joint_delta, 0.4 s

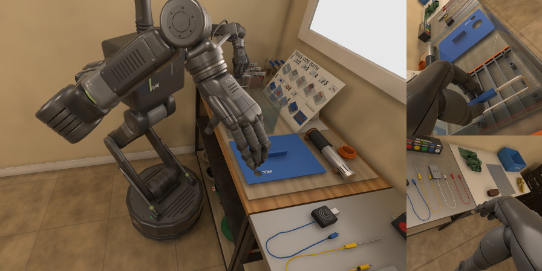R joints 109 41 -65 78 -108 97 -148, 568 -264 429, 0 0 -100, 100 0 0, 96, tips 15 -12 123, 21 106 124, 4 106 125, -13 107 122, -28 104 102. L joints 101 135 -89 130 117 -72 -46, 177 437 186, 0 -2 -100, -78 63 -1, 7, tips 16 -35 124, 24 -57 126, 7 -57 125, -10 -43 56, -22 -42 51. Torso joints 284. Base. Camera 707 -553 719, -45 60 -66, 78 62 4

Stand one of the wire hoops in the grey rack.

L485490499509477507517493t503485495i498509496m499506497r500500500l501501500 B500500500
